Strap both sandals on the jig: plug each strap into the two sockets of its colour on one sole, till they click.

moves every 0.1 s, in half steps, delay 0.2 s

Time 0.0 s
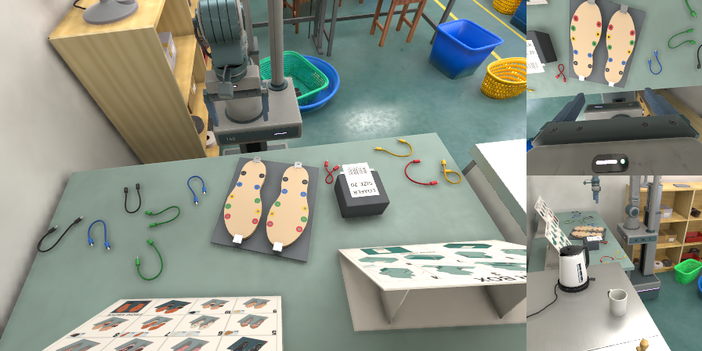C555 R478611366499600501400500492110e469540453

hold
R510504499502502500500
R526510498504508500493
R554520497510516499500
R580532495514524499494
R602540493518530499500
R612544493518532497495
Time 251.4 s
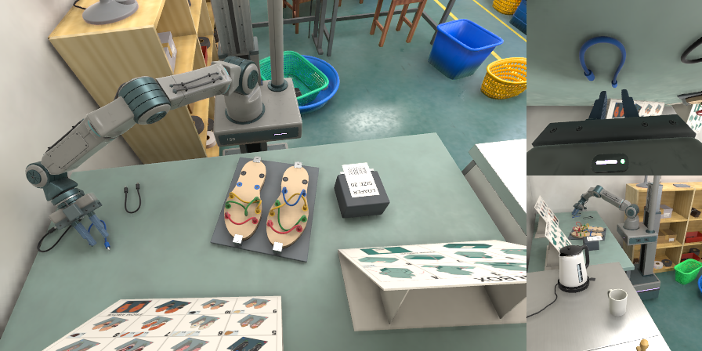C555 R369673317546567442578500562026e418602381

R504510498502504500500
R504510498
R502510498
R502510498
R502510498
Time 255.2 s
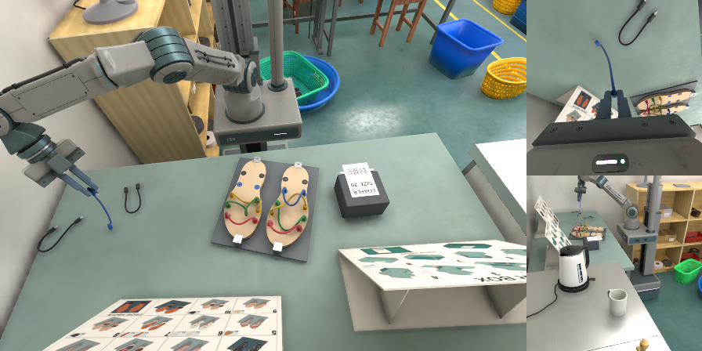C555 R383631336533593482548500588010e443574386

R564480596512472529500e611430571
R564498598510472529500e608434585
R564518594508472530500e597440600
R560532588508472530500e572442622
R553542573506474528500e552452617
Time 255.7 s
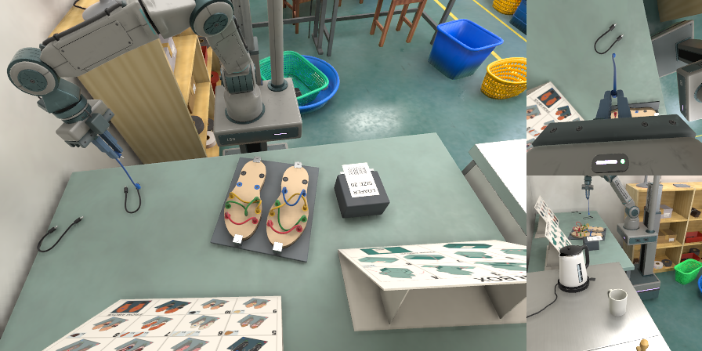C555 R398623359512599496525501597010e469556402

R548546555504476524500e540468596
R549550541502476524500e564490554
R556556530502476526500e590508530
R565562520500476530500e605520519
R572566503498474532500
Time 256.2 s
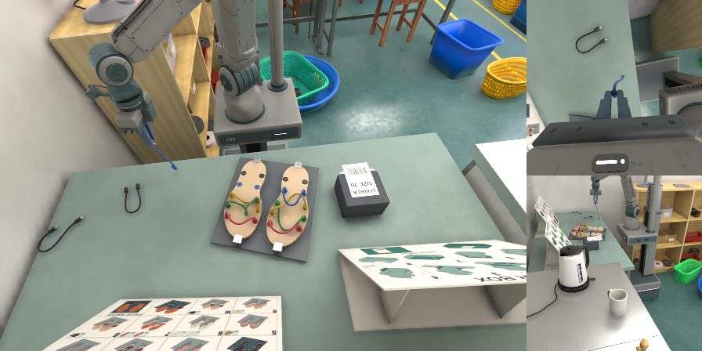C555 R411632376490599500502501600010e484546426

R577562489496474532500
R585556476496474530500
R590550466494476530500
R595544458492476529500
R599540455490476529500
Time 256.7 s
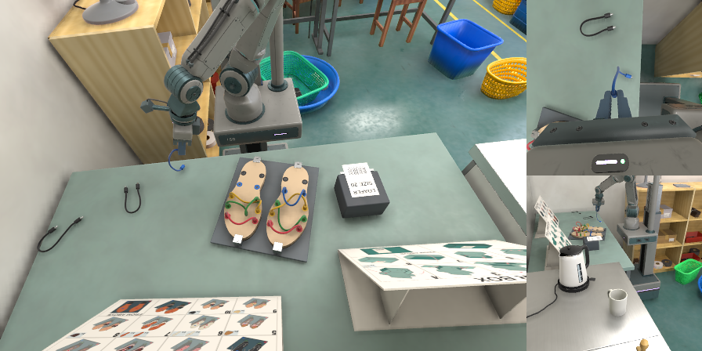C555 R429648376464593492480500598010e510553431

R596536460490478525500
R590536464491482521500
R580532471493484516500
R569530476493486514500
R555524486495490510500
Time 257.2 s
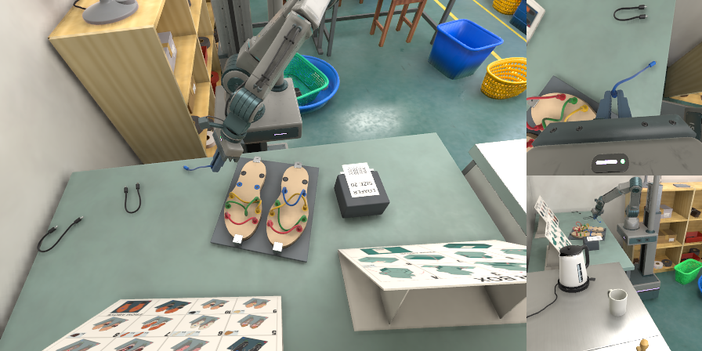C555 R453657366446581477462500592010e534569438

R544520491496494506500
R532516494498496502500
R522512497
R514508497
R510504497
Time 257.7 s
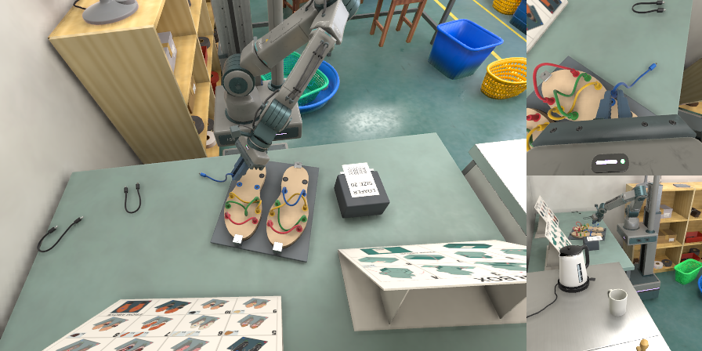C555 R466663362441575469454500589010e545580444

hold
R500500500
hold
hold
hold
R500500500500500502500
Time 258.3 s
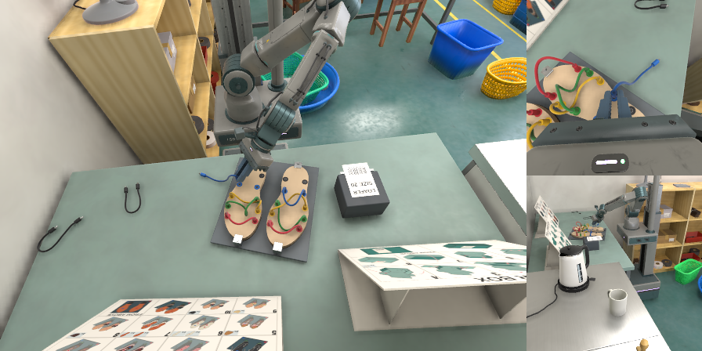C555 R468664361441575469454501589010e546581445

R502504498
R502510498498500502500
R502512498
R500510500
R500510500
R498512500
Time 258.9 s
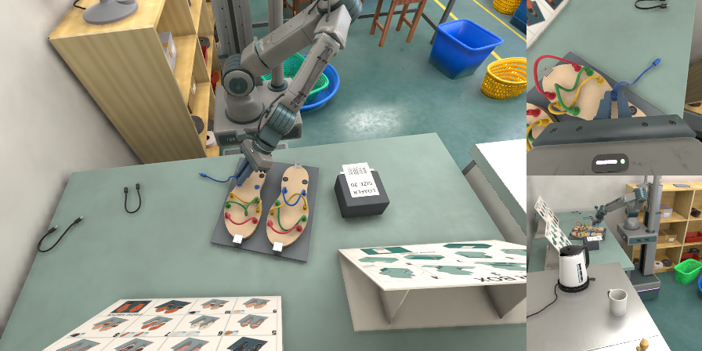C555 R468666361440574469454501589010e547583444

R500512500
R500512500
R500514502
R500516502
R500518502
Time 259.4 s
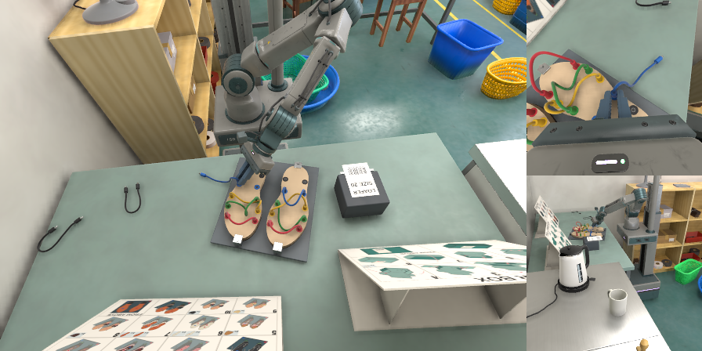C555 R468668361440573468454501589010e548584443

R500518502
R500522502
R500526502
R500532502
R500536502
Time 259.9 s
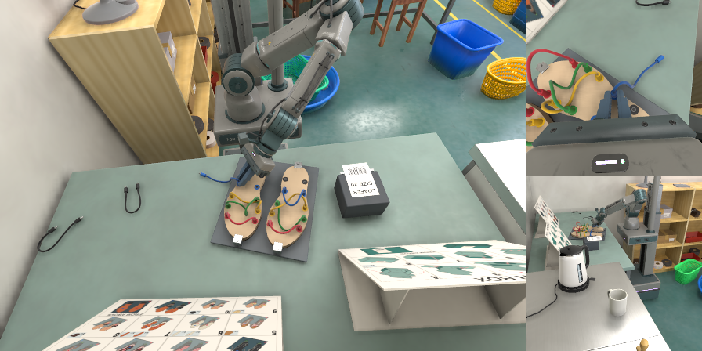C555 R468669361439572467454501589010e549585442

R500502500504500496500
hold
hold
hold
hold
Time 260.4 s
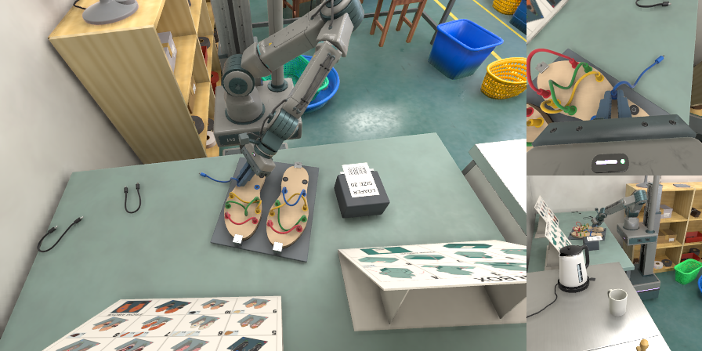C555 R468669361439573468454500589010e549586443

hold
R500502502502500498512
hold
hold
hold
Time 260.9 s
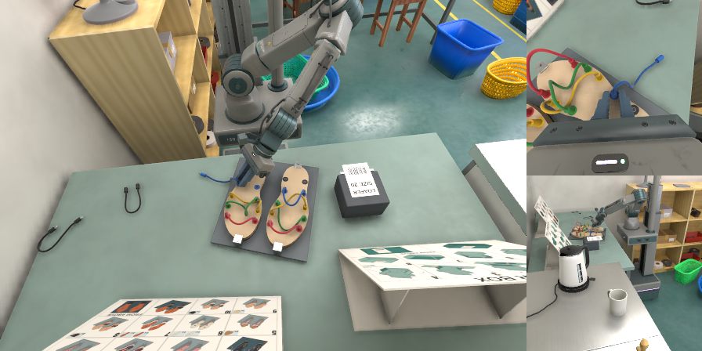C555 R468670361440573468454501589022e548585442

R502496500502500500500
R506488502
R512478499502498498500
R516468497504492496500
R511468491507484490505
R501472486511472483500
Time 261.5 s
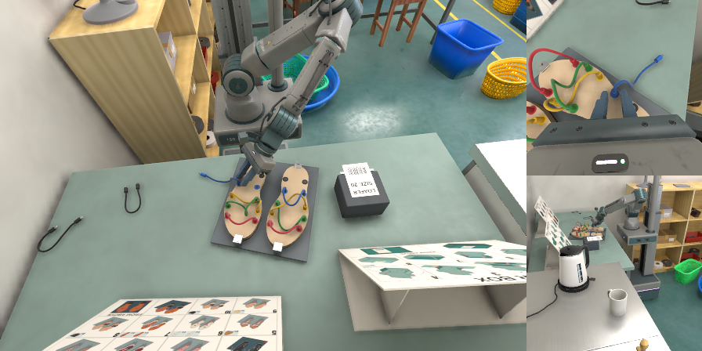C555 R470667361441574469453500589022e548583444

R487480485515462477504
R473484490518456475500
R466486498520454475505
R462488508525452476500
R463492516527452478500
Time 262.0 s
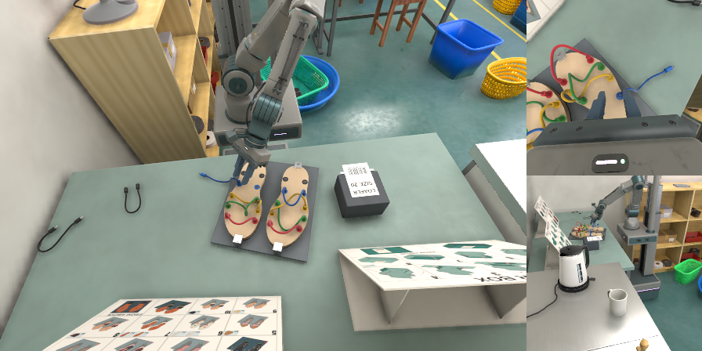C555 R469661358461585465433499574032e524559442

R463494522529452482500
R464494526529452486500
R466494528529452488500
R470498530531452488500
R472500528534454492500
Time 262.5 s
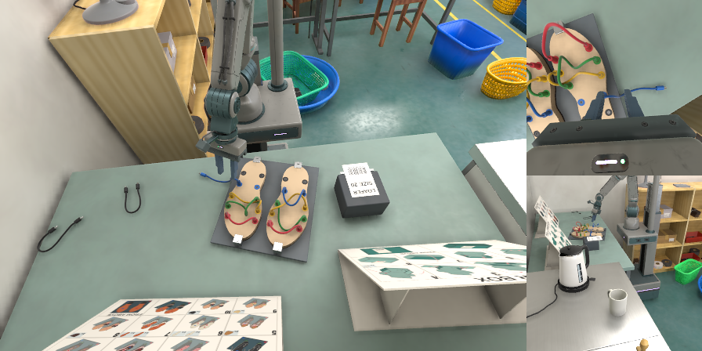C555 R460660363490597477408500540037e484544438

R471502524534452496500
R471502520534452498500
R471504516534452500500
R471506512534452504500
R471510510535452508500
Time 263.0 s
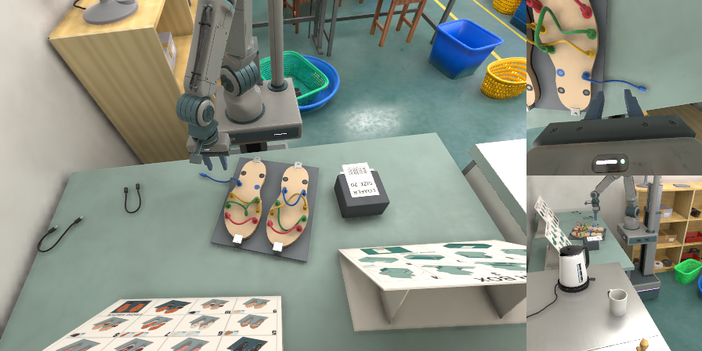C555 R452659369501600504400501500037e482545428

R473512510533452510500
R473514510531452512500
R473514512531452514500e535530456
R473516510529452516500e542530461
R477516510527452520500
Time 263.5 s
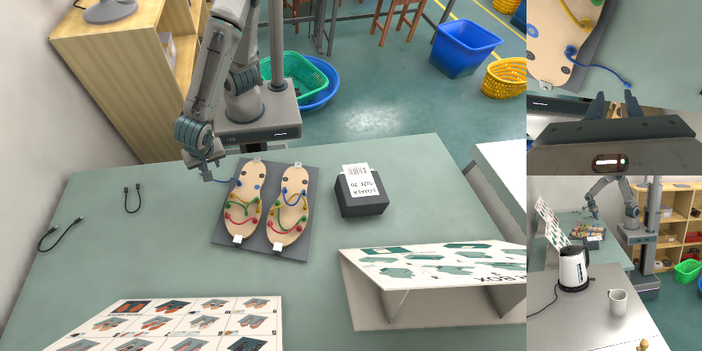C555 R445662372488594530409501459037e489552413

R477518510526452522500
R481522509524452525500
R484526507522454525500
R488526505518456525500
R492524505514462523500
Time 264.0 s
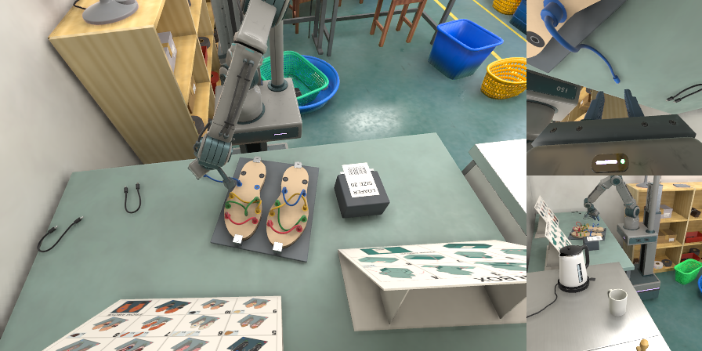C555 R439666374457581541433502426037e500560406

R494518504509472517500
R496510502505482510500
hold
hold
hold
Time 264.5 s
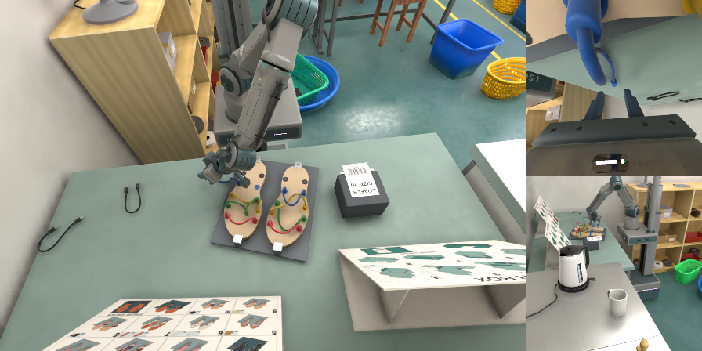C555 R437671375434567533457502410037e511567404

hold
hold
R500502500500500502493
R498506502498500502500
R498510502498500502500
R496510502
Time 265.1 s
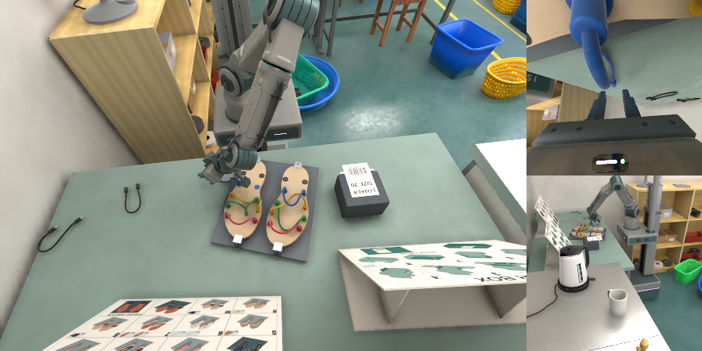C555 R437671375433567532457501410030e512567404

R496510502500502502497
R496508502
R496510502
R498510502
R498510502
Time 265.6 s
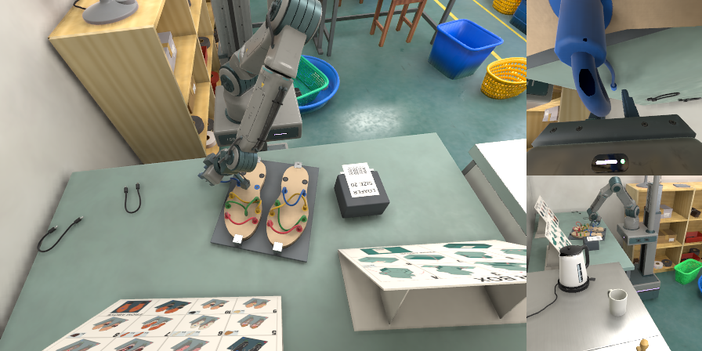C555 R436673376433566532457500410027e513569402

R496508502
R496510502
R496510502
R498510502e509512491
R496508502e510512493
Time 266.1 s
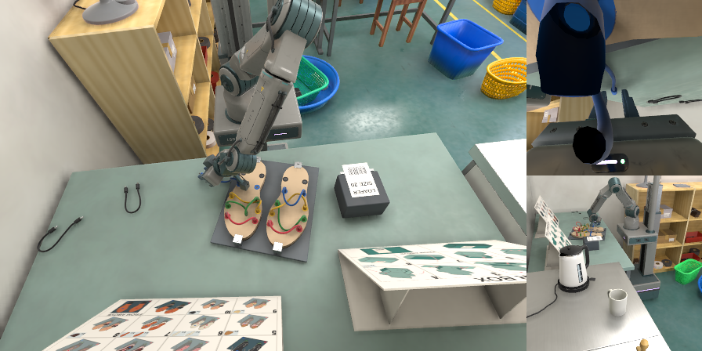C555 R435676376433566532457500410027e513571401

R496508500e506510494
R496510500e499508492
R500500500
hold
hold
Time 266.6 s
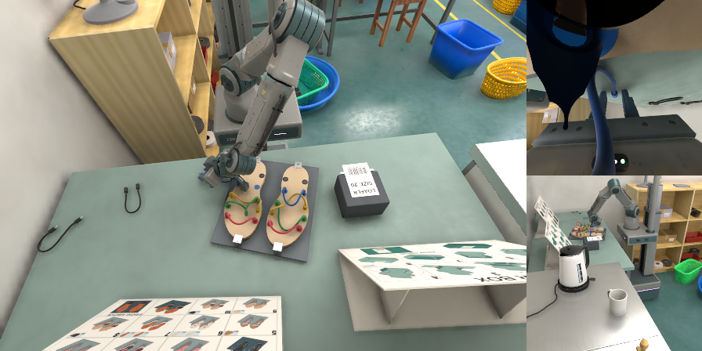C555 R435677377433566533456500410027e515573399

hold
hold
hold
R500500500500500500474
hold
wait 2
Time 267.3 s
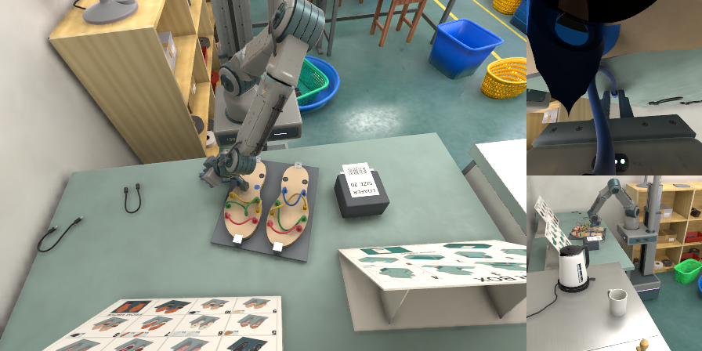C555 R435677377433566532456500410011e515572399

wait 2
R504492498
R510482495500502500500
R520472493498508494500
R528468492493518488500
R534470492487532479500
R538478494482542473500
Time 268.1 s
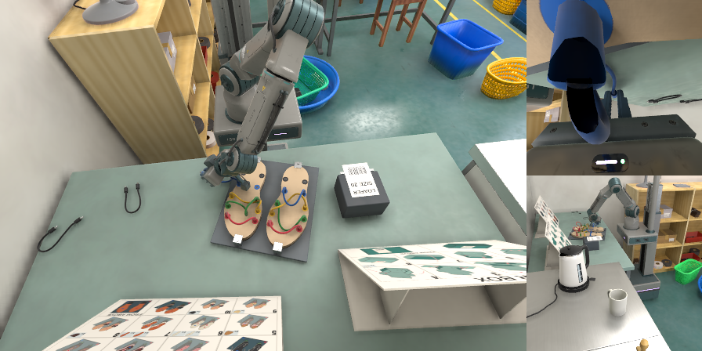C555 R437674376434567533455500411010e514570402

R538484496478546471500
R538486496476548471500
R540486495472550474500e456466529
R540486493470550476500
R540488493469550480500
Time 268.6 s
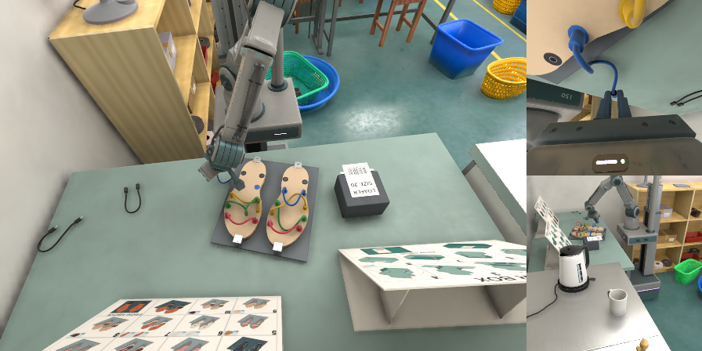C555 R446669374462584539427499431010e500559407

R539488489467548482500
R539490487465548484500
R539490483463548488500
R537492482463550492500
R539492479464550494500
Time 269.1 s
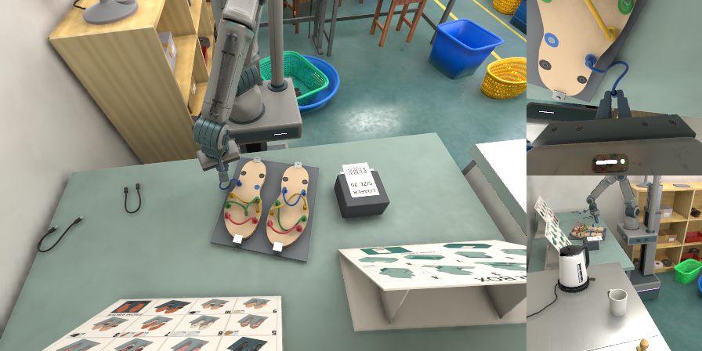C555 R456666372492597522405500468010e491551418

R538492475462548496500e484478559
R540492471462548500500
R540492469462548504500
R542492469462550508500
R542492469465550510500
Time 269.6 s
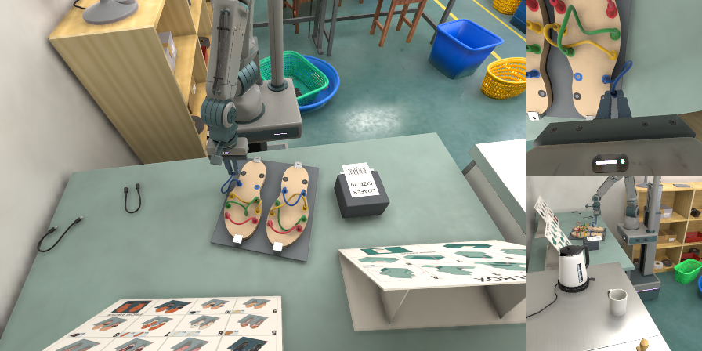C555 R466664366499600491401500510010e486545432

R542492471465550514500
R540492475467548518500
R539492483467548520500e680578548
R533494490469548522500
R530496494473546524500
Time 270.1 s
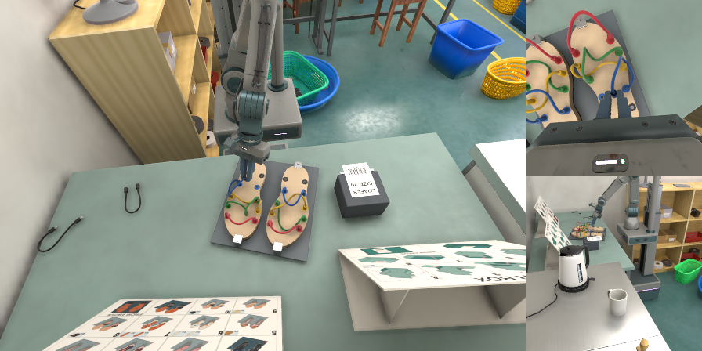C555 R476662359478591465414499551010e505549442

R520504499479538521500
R512512499485528517500
R504518500493516508500
R500516502
R496510502500502500500
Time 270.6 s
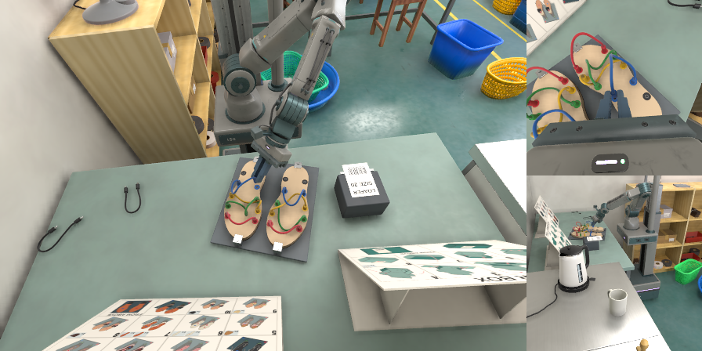C555 R482662357449576459437500578010e544577453

R498504502
hold
hold
hold
R500502500
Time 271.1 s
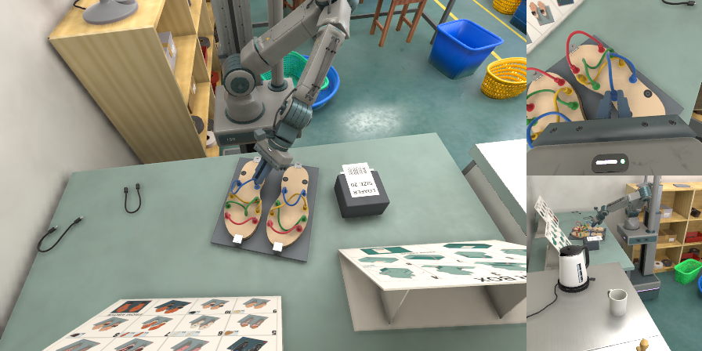C555 R482664358447575460440500580010e547581452

R500506500498500502500
R500510500
R502512500498500502500
R500512500
R500512500
R500510500
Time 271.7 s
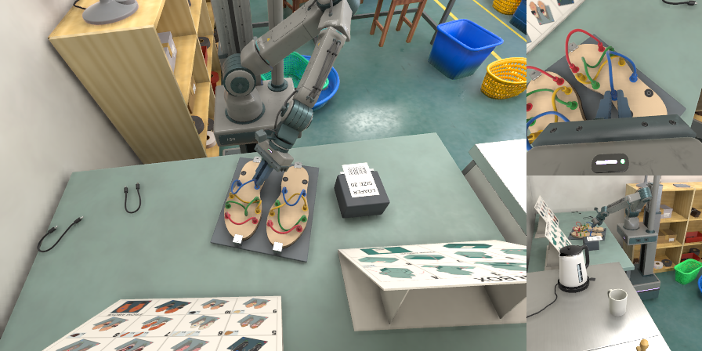C555 R482666358446574460440500580010e548582452

R500510500
R500512500
R500516500
R500516502
R500518502
